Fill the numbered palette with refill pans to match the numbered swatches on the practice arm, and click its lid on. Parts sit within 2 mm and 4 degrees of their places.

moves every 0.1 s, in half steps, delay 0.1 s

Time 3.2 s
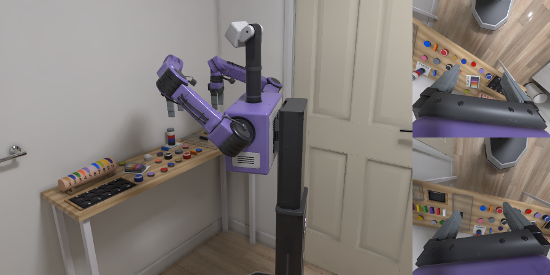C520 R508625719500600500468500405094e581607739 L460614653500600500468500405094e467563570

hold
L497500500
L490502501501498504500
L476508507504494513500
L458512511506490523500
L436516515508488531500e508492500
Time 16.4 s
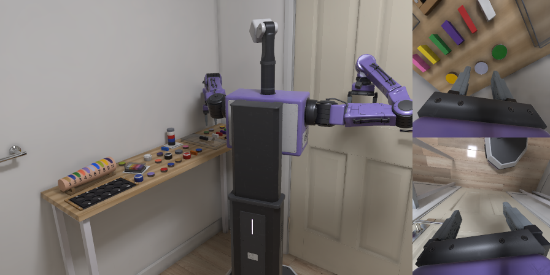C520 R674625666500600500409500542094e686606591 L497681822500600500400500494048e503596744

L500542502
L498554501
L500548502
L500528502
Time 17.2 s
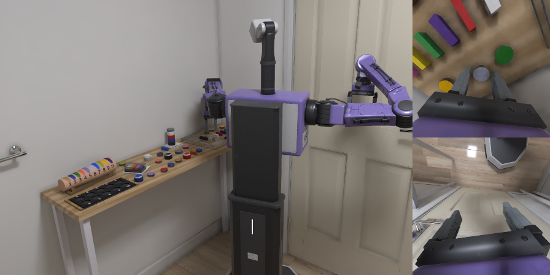C520 R674625666500600500409500542094e686606591 L497690822500600500400500494048e503603745

hold
hold
hold
L498500500500500500494
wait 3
L500484500
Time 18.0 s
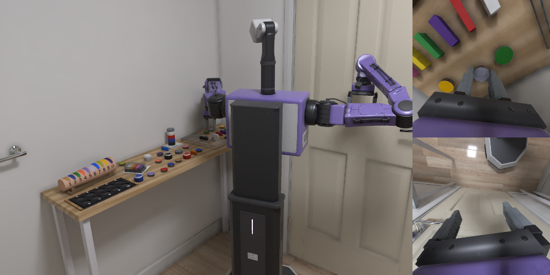C520 R674625666500600500409500542094e686606591 L497690822500600500400500494035e503603745

L500464500
L496434493500498500500
L488414481500496500500
L472408456500492500500
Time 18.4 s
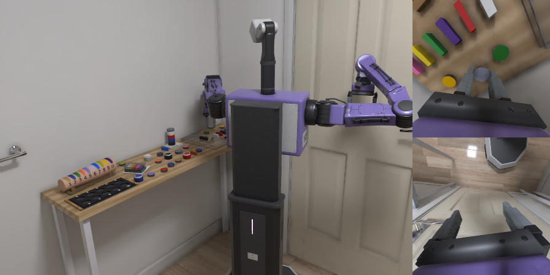C520 R674625666500600500409500542094e686606591 L496683822500600500400500493035e503599744

L454416429500490500500
L439430406500488500500
L434440395498488500500
L430448392498488500500
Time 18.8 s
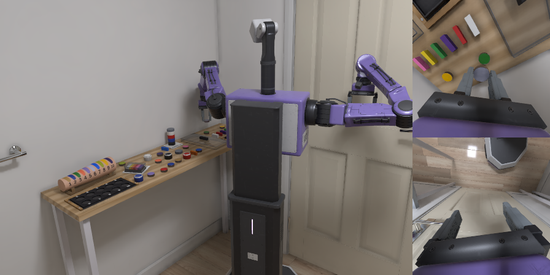C520 R674625666500600500409500542094e686606591 L487668808500600501401500487035e497574734

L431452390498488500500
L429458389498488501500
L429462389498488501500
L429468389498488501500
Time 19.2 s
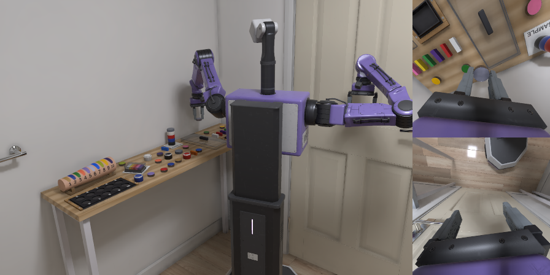C520 R674625666500600500409500542094e686606591 L477662792500600501402500481035e493562724

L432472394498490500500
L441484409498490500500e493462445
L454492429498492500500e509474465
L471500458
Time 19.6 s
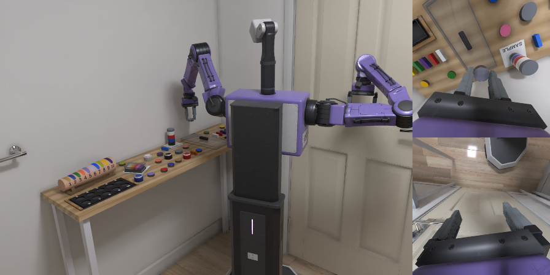C520 R674625665500600500409500542094e686606591 L466657775501600501403501475035e489553712

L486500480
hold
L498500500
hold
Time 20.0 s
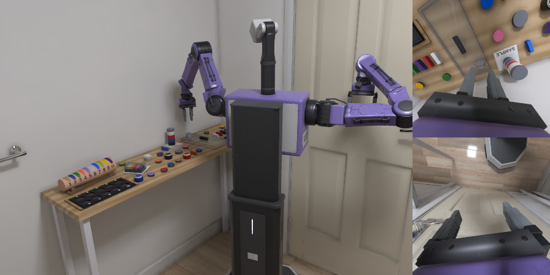C520 R674625666500600500409500542094e686606591 L464657771500600500404500473029e490551710

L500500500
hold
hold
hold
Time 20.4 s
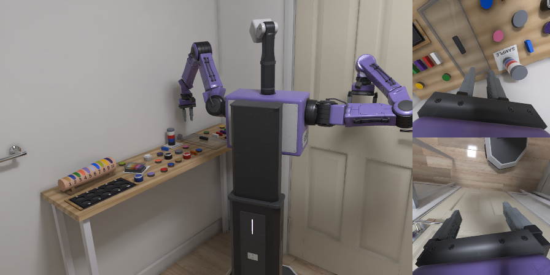C520 R674625666500600500409500542094e686606591 L464657771500600500404500473029e491552710

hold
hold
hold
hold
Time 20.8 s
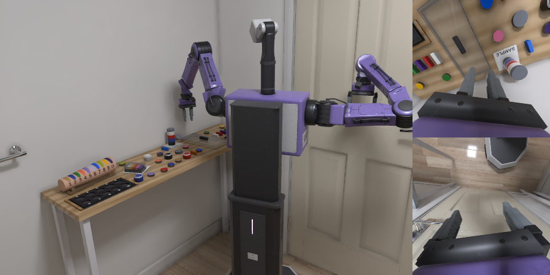C520 R674625666500600500409500542094e686606591 L464657771500600500404500473029e491552710

hold
L497504503508496502519e512498501
L494512507514490503500e524496504
L489520510523482508500
L486528513528478511500
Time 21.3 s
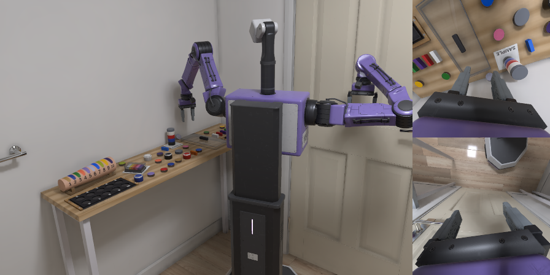C520 R674625666500600500409500542094e686607591 L463658772499600503404500471048e492551710

L481534518533474515500
L479540519535474515500
L476544523535474517500
L476546523535474517500
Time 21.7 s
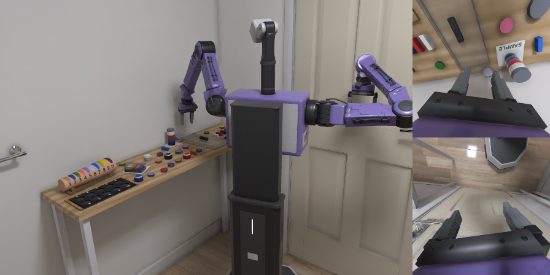C520 R674625666500600500409500542094e686606591 L461664774490597520409500458048e495551711

L474548522532472519500
L472546520532472520500
L472546520531472522500
L475542518531474522500
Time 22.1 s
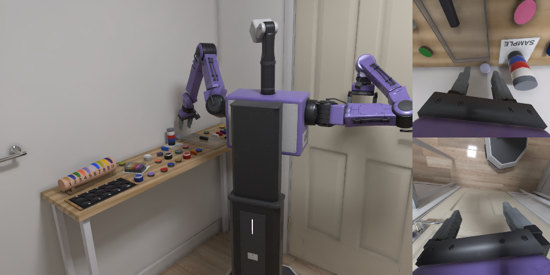C520 R674625666500600500409500542094e686606591 L456672778476590536417500444048e497554716

L476540514529476524500
L478534513526478521500
L483528510520482518500
L487522509515486514500
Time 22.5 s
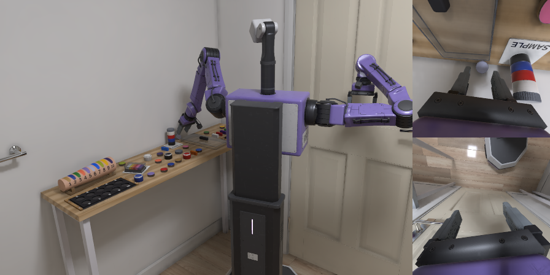C520 R674625666500600500409500542094e686606591 L452679781457578546427500431048e502563727

L493512504
hold
hold
hold
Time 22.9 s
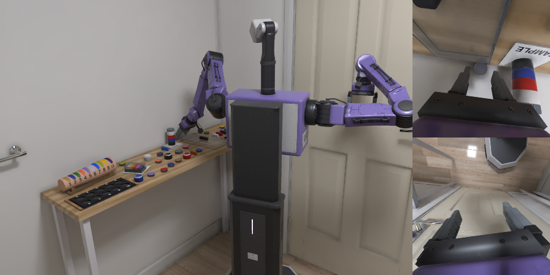C520 R674625666500600500409500542094e686606591 L450681782451573547431500428048e505566729

hold
hold
hold
L492512508
L485524517
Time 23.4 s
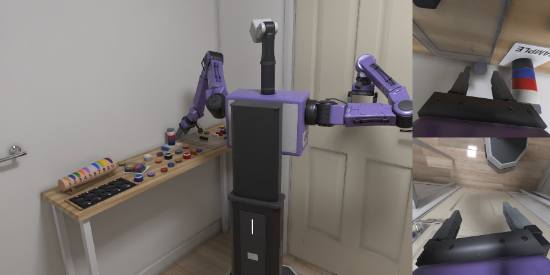C520 R674625666500600500409500542094e686606591 L450681782451573547431500428048e505566729

L480532522500502500500
L480532522
L483524516
L487518511
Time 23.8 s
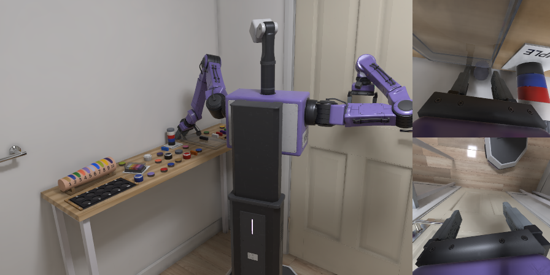C520 R674625666500600500409500542094e686606591 L447686785451573548430500429048e502570732

hold
hold
hold
L500500500500500500482
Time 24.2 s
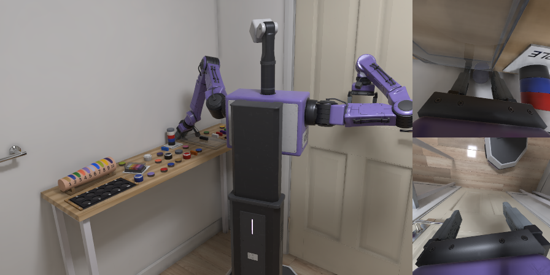C520 R674625666500600500409500542094e686606591 L446688786451573548430500429048e500573734

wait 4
L500500500500500500494
hold
hold
L503492497
L508482492
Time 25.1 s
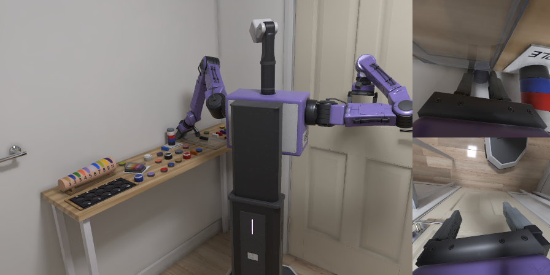C520 R674625666500600500409500542094e686606591 L446688786451573548430500429035e500573734

L516468487
L521458481499500498500
L527444476490502489500
L531434469482504481500
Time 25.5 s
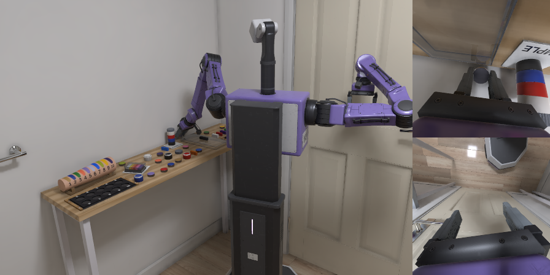C520 R674625666500600500409500542094e686606591 L449683784452574548430500429035e502569731

L530424464473506475500
L525418459469508469500
L512416452467510469500
L501420440465512468500
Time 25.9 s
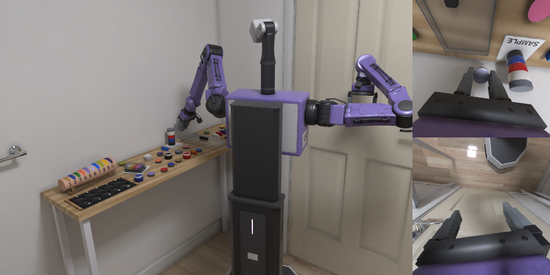C520 R674625666500600500409500542094e686606591 L453670778465586538427500432035e504557720

L482434423464514470500
L463448408462516470500
L444468393464520472500e449484458
L432482386465522475500e459498481
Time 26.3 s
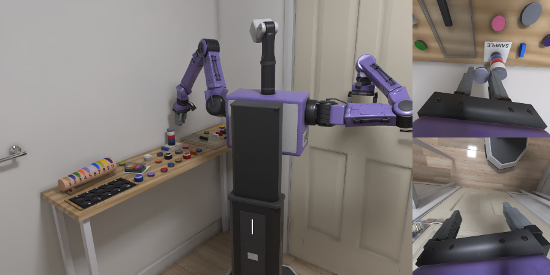C520 R674625666500600500409500542094e686606591 L450659765484596521422500438035e499549708

L427492382467522477500e472508505
L424496384468522480500e478518523
L422502383469524484500e481526536
L422506383470524486500e480534547
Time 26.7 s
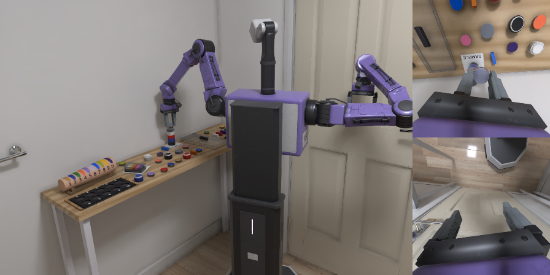C520 R674625666500600500409500542094e686606591 L438657746499600504414501448035e493549706

L420508383472524487500e477540552
L420510383474524489500e461538540
L418510384477524492500e450532520
L420508385479524493500e445532513
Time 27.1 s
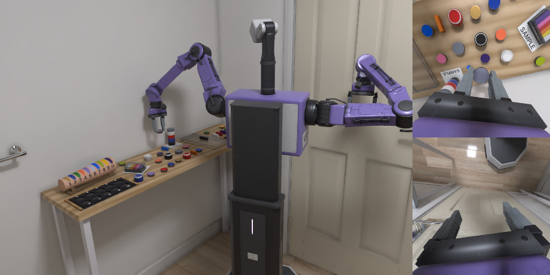C520 R674625666500600500409500542094e686607591 L425659726506599488408501461035e489555713

L421506387483522496500e449534514
L424504392484522496500e451530508
L434502409488518499500e457524499
L448502429492514500500e465520499
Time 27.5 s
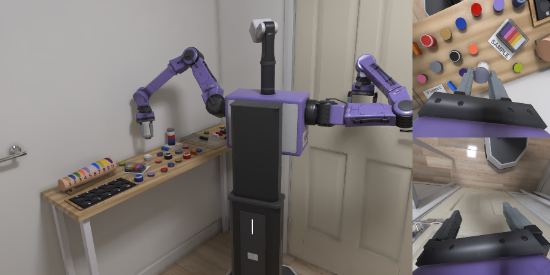C520 R674625666500600500409500542094e686606591 L412660707507597478404501473035e479560715

L468502457496508501500e481516503
L485500480
hold
hold
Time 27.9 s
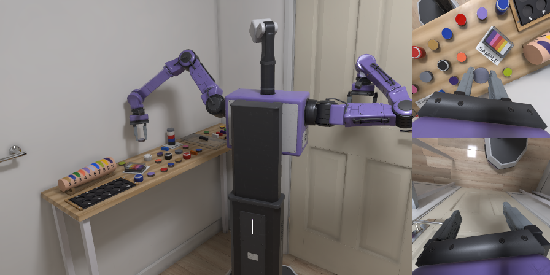C520 R674625666500600500409500542094e686606591 L407660700506597475402500478035e475563715

hold
hold
B500500503
B500500512
B500500526
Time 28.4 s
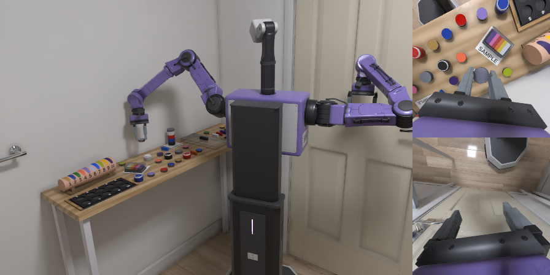C520 R674625666500600500409500542094e686606591 L407660700506597475403500478035e475563715

R499500502 B500500540
L499500498 B500500552
B500500562
R497500501 L499500497 B500500570
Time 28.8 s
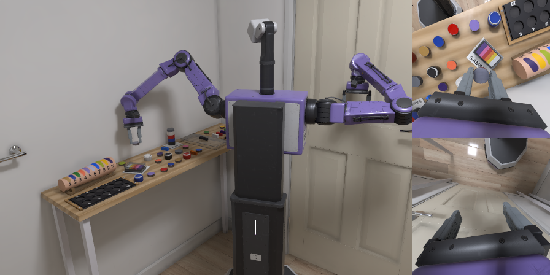C520 R670625678500600500405500532094e689606605 L400660684508597475405500468035e467563706

L499500497 B500500575
B500500578
L499500497 B500500579
B500500578
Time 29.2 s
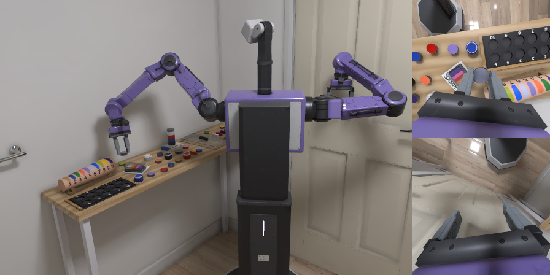C520 R655625703500600500400500509094e692607641 L392660645514597478416500446035e450563679

B500500573
B500500566
B500500556
L501500501 B500500546
